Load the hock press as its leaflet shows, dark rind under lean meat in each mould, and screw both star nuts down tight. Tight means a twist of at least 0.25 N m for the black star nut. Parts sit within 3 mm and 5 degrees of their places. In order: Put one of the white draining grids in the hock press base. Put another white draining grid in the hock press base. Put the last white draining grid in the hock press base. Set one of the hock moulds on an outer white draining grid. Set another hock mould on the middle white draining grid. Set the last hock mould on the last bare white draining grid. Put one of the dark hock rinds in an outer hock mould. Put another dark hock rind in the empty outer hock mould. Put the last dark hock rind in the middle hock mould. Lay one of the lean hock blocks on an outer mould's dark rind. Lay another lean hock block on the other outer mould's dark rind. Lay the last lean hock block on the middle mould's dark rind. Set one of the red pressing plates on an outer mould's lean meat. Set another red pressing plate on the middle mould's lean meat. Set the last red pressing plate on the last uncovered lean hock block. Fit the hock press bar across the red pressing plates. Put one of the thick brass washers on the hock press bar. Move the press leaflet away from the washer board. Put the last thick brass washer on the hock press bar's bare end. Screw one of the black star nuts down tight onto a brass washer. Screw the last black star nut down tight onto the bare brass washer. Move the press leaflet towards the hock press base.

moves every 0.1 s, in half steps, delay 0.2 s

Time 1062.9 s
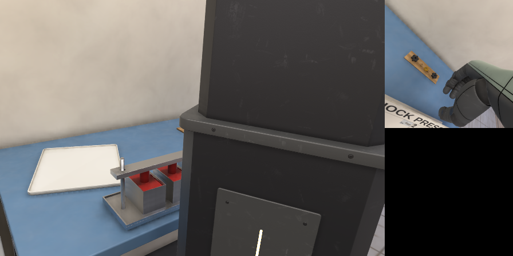C520 R558535531535593507449513585030t519532649i531581650m508581650r487549580e555532439

R552524521502486494500
R528532510502492496500
R510522504
R502506500
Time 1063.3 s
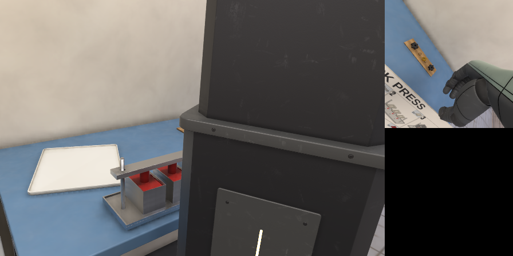C520 R573539537539591513439515578030t519532649i531581650m508581650r487549580e560531440

hold
hold
R508520490
R516540480500502500500
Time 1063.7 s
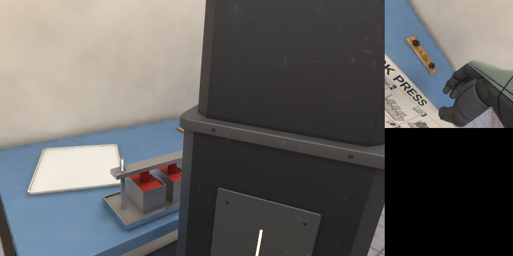C520 R573541537539591513439515578030t519532649i531581650m508581650r487549580e561531440

R518544478
R514536480
R510526486
R506516494
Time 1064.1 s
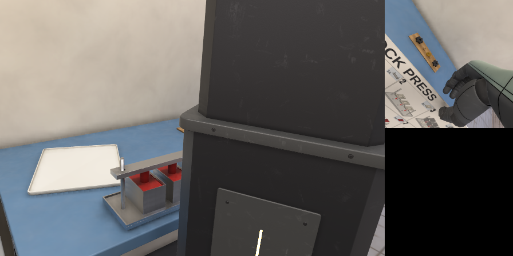C520 R576548533539591513439515578030t519532649i531581650m508581650r487549580e561535433

R502510496
R500504498
hold
hold
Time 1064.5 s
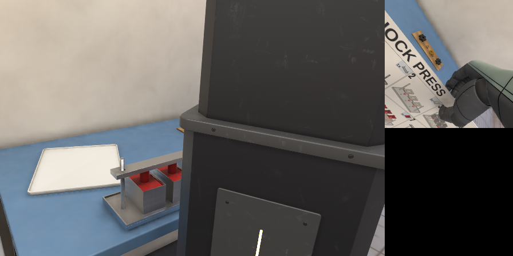C520 R577552532539591513439515578030t519532649i531581650m508581650r487549580e561536431

Rt500502500i500499500m500498500
Rt500506500i500496500m500495500
hold
Rt500505500i500496500m500495500
Rt500504500i500496500m500495500
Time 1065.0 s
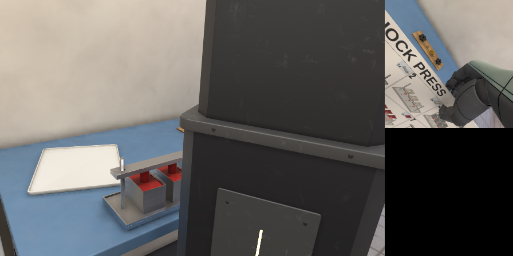C520 R577552532539591513439515578024t520535649i531578650m508578650r487549580e561536431

Rt500504500i500496500m500495500
Rt500504500i500495500m500495500
Rt500504500i500495500m500495500
Rt500504500i500495500m500495500
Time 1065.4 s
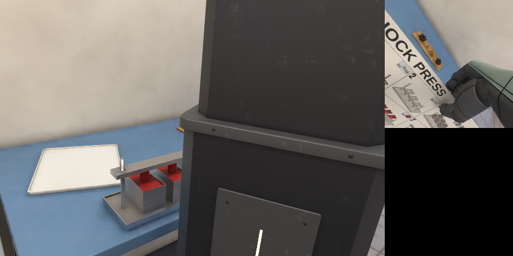C520 R577552532539591513439515578013t520540649i531574650m508572650r487549580e561536431

Rt500505500i500495500m500495500
Rt500499500i500495500m500495500
Ri500495500m500498500
Rt500502499
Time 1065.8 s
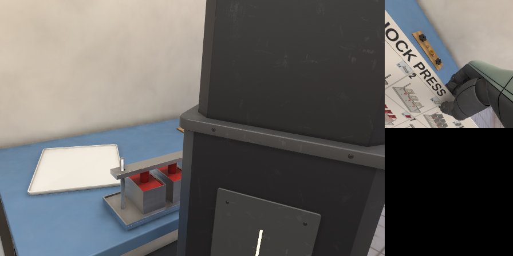C520 R578552532539591513439515578004t520544649i531567650m508566650r487549580e561536431

Rt501515496i499496498m499494497r500500499
Rt502526491i498492496m499489494r500500496
Rt504533486i497488494m499484491
Rt504530487r500500496
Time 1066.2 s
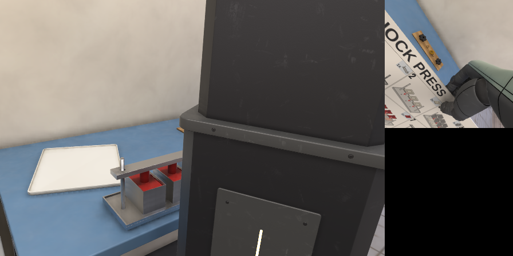C520 R577552532539591513439515578000t520545649i530563649m508565650r487549579e561536431

Rr500500497
Rm495483491r500500497
Rr500501497
hold
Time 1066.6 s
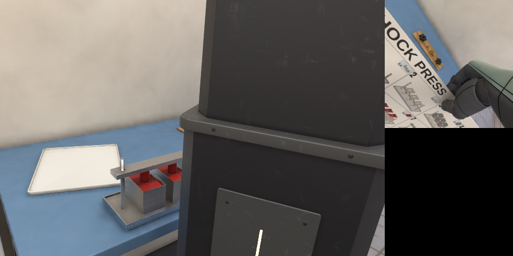C520 R578552532539591513439515578000t520547648i530563649m512565650r487549574e561536431

R500498498r500501497
R506494494
R512488486m495483490r500501497
R520482472
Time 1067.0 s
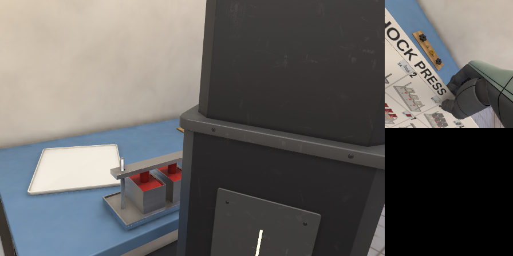C520 R578552532539591513439515578000t520547648i530563649m512565650r487550570e561536431

R527478464
R533476458t505529488r500501499
R535478455
R533480456
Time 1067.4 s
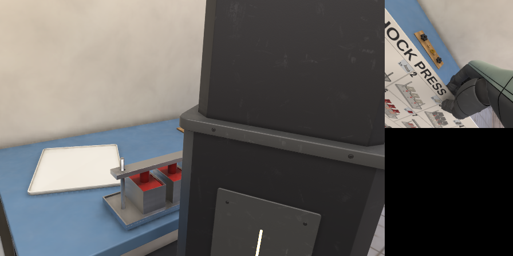C520 R583548525539591513439515578000t520547648i530563649m511564650r487551568e563537428

R531482460
R518480476
R508478494
R516476506
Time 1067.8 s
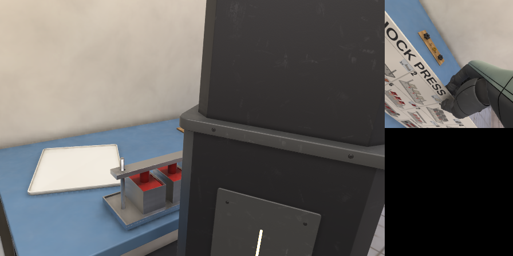C520 R590544516539591513439514578000t520547649i530563649m511563649r487552568e565538425

R530476514
R546478517
R556482519
R564486523
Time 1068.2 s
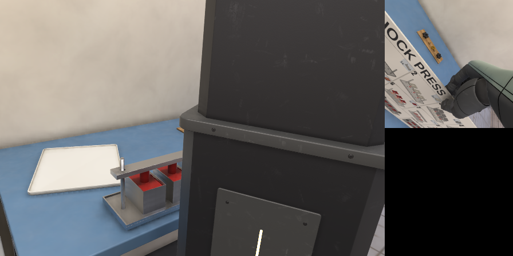C520 R594539518539591513439515578000t521547649i530563649m511563649r487552568e569535430

R568486525500500498500
R568488525
R568490523
R570492523
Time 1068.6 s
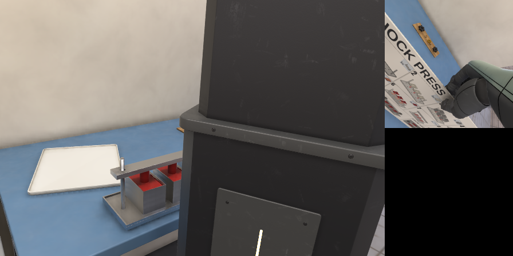C520 R609536523539591513439515578000t520547649i530563649m511563649r487552568e578530437

R570496525
R566504523
R560512521
R544522517
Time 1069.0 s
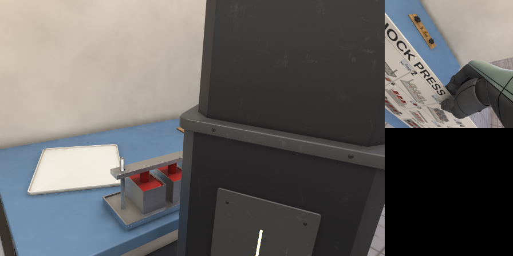C520 R625535529539591512439516578000t521547649i530563649m511563649r487552568e586524442

R528530510
R512530504
R500524502
R484518516
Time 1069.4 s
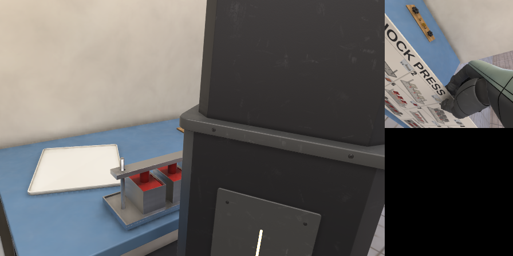C520 R634541532539591512439516578000t521547649i530563649m511563649r487552568e589522442

R471514534t504530486i498489495m495484491
R465514543
R463518543
R465520539
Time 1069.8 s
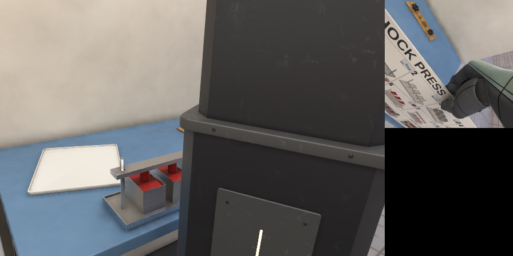C520 R630545537540591513439516578000t520547648i530563649m511563649r487552568e586522444

R471520534
R482516524t505529487m495482490
R488512514
R494508506
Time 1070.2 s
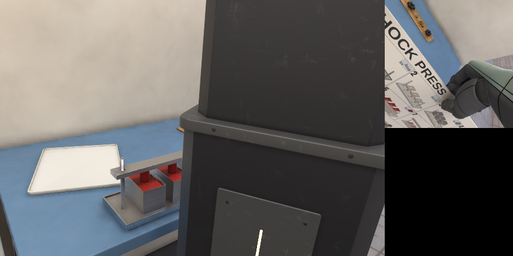C520 R623550546540591512439516578000t520548648i531563649m511565650r487552568e583521448

Rm499484491
hold
Rm501485492
Rt506522492i498492497m503487494
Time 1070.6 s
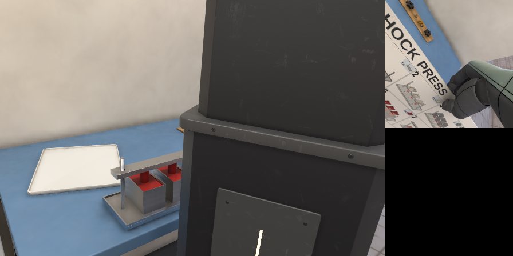C520 R622551547540591512439516578000t518548648i531563649m504565650r487552568e583521448

Rt502507498i499497499m502496498
Rt500499500i500500499m499500500
Ri500500499
Rt500499500i500500499m499500500
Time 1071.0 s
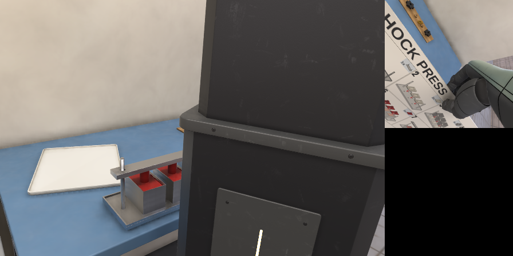C520 R622551547540591513439516578000t518547648i531564649m506567651r487552568e583521448

Ri500501500m499500499
Rt500498499i500503500m499503499
Rt501493500i500507501m500507499r500499503
Rt501489500i500511501m502511499r500497507
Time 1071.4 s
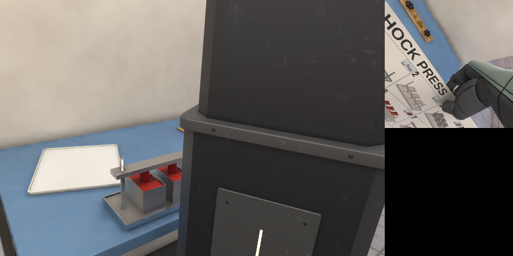C520 R622551547540591513439515578003t518545648i531566649m503569651r487552568e583521448

Rt501488501i500512501m503514498r500497508
Rm503511498r500498507
Rm503503500r500500505
Rm502498501
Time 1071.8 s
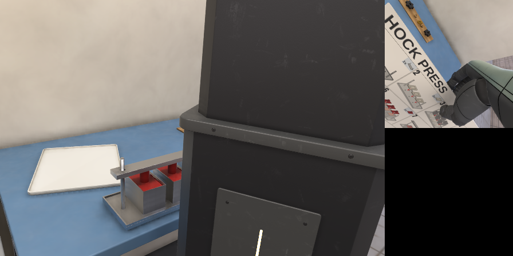C520 R622551547540591513439515578029t519533649i531579650m506584649r487548576e583521448

Rm501496501r500500502
R498498502
R492486510
R486472520
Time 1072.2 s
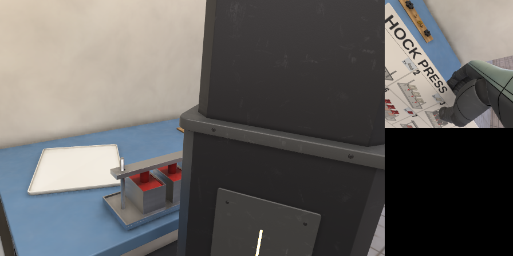C520 R622551547540591513439515578030t519532649i531580650m508581650r487548579e583521448

R480456526
R478450526
R488464516
R496488504
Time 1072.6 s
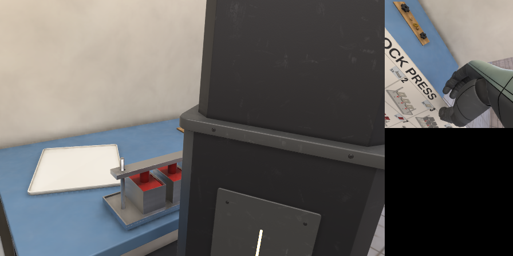C520 R618542552540591513439515578030t519531649i531580650m508581650r487548579e583517453

hold
hold
R494498486
R488494470
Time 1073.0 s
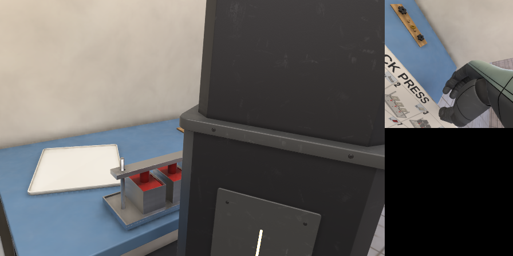C520 R618541553540591513439515578030t519531649i531581650m508581650r487548579e582516454

R481490454
R477486442
R473484430
R469484420
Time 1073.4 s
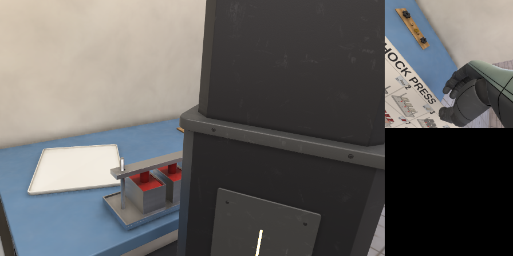C520 R614538543540591513439515578030t519531649i531581650m508581650r487548579e580522448

R465482415
R465482413
R465482413
R467484418
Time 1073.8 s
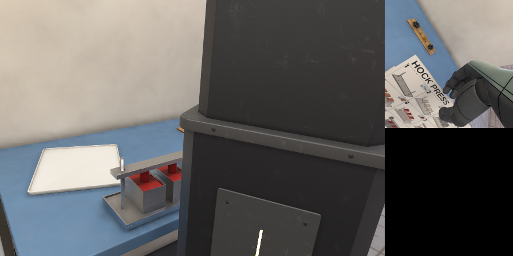C520 R606534525540591514439515578030t519531649i531581650m508581650r487548579e575530437

R475486434
R481490450
R488496472
hold
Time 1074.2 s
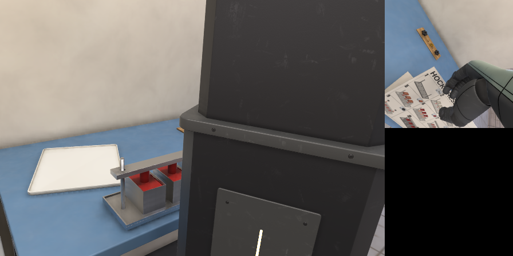C520 R600531510540591514439515578030t519531649i531581650m508581650r487548579e572535429

hold
hold
B500500499
B500500494
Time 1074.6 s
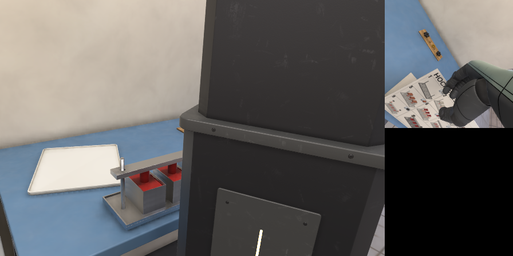C520 R600531509540591513439515578030t519531649i531581650m508581650r487548579e572535429

B500500486
B500500476
B500500467
B500500459
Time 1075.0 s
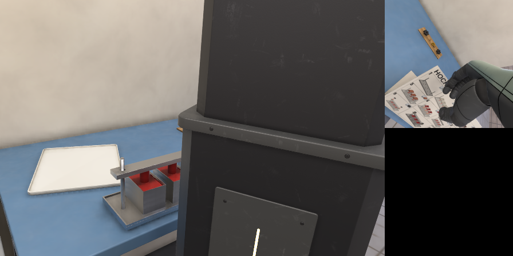C520 R605531506540591511443516580030t519531649i531581650m508581650r487548579e574535428

B500500452
R502498500 B500500446
B500500442
R502500498 B500500439
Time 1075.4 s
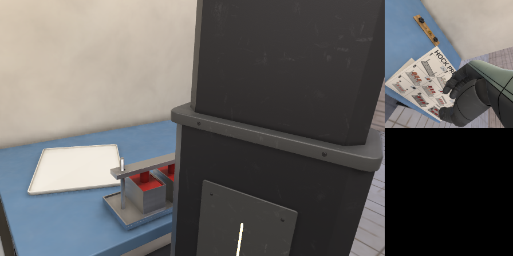C520 R624531496541591505455515588030t519531649i531581650m508581650r487548579e582535423

B500500437
B500500437
B500500439
B500500442
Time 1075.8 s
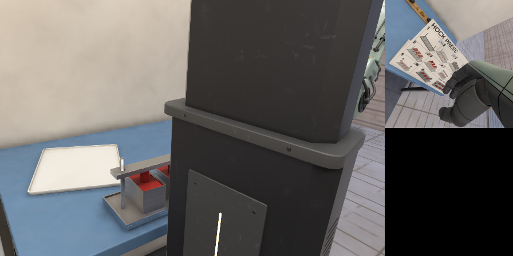C520 R647531478542591497473515595030t519531649i531581650m508581650r487548579e592535414

B500500447
B500500453
R498500501 B500500460
B500500468
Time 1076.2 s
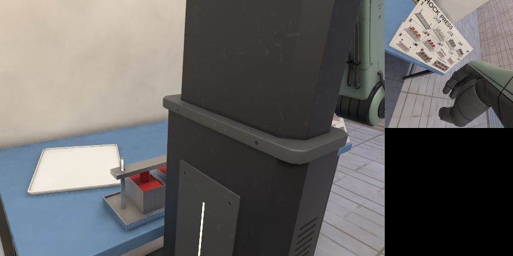C520 R663531459540591491489515598030t519531649i531581650m508581650r487548579e598535406

R499500503 B500500476
B500500486
R498500504 B501500495
B507500500
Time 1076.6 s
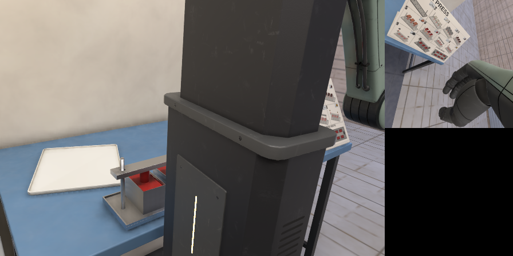C520 R670531450540591487496515599030t519531649i531581650m508581650r487548579e601535401

B516500501
B526500501
B535500501
B542500500
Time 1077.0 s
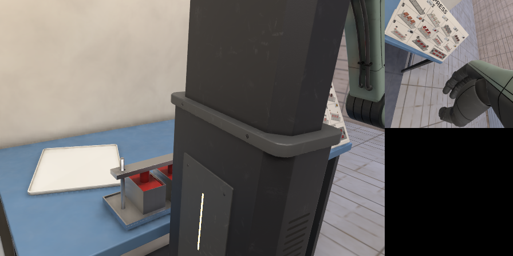C520 R674530454540591488496515599030t519531649i531581650m508581650r487548579e606535405

B549500500
B554500500
B557500500
R503500501 B558500500
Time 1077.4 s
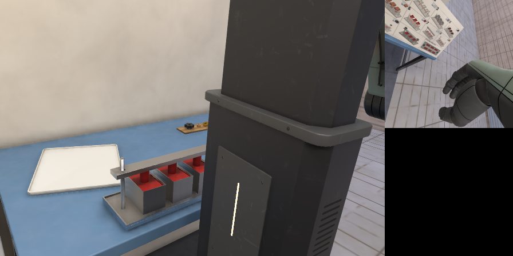C520 R693531465540591487496515599030t519531649i531581650m508581650r487548579e624535416

B559500501
B557500501
B552500500
B546500500
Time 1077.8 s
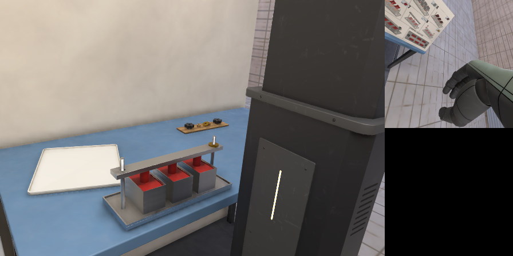C520 R715531479540591487496515599030t519531649i531581650m508581650r487548579e646535430

B540500500
B532500500
B523500500
B513500500
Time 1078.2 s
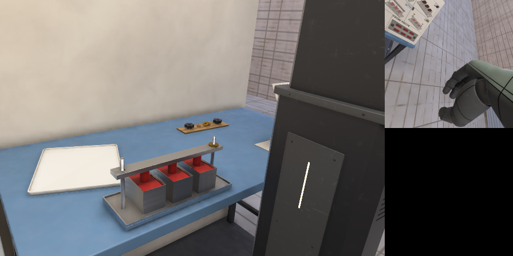C520 R730531489539591487496516599030t519531649i531581650m508581650r487548579e661535440

B504500501
B500500504
B500500510
B500500517
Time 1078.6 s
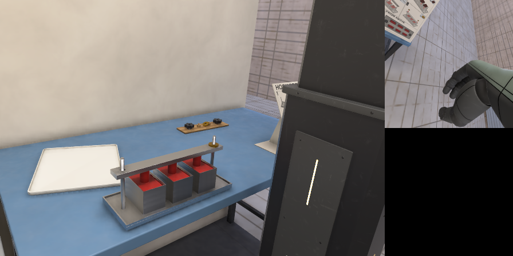C520 R732531491540591488496515599030t519531649i531581650m508581650r487548579e664535442

B500500523
B500500529
R498500501 B500500535
B500500539
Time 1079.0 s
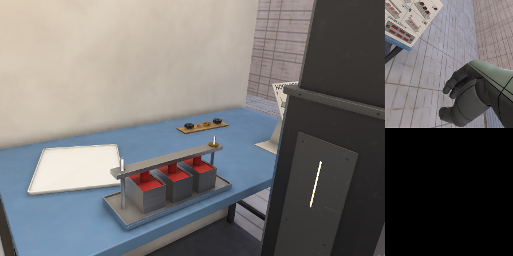C520 R727531500540591490489515598030t519531649i531581650m508581650r487548579e662535446

R498500501500498500500 B500500544
B500500549
B500500553
R498498501 B500500556
